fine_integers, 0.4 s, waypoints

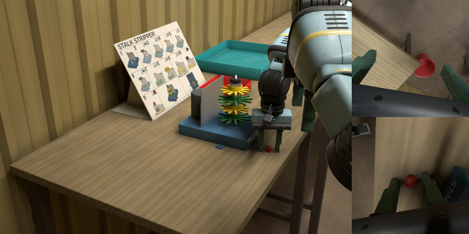R 443 -285 12, 0 0 -100, 100 0 0, 38. L 428 57 287, 0 0 -100, 0 100 0, 110. Base. Camera 586 820 629, 11 -90 -42, -99 -12 -2
44271,-28510,1205,-22219,-22179,22,3831,42830,5669,28680,-4,31414,0,11000,0,0,0

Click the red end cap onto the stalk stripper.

44301,-28496,1119,-22357,-22098,55,49,42841,5670,28673,-4,31416,-2,11000,59,37,7
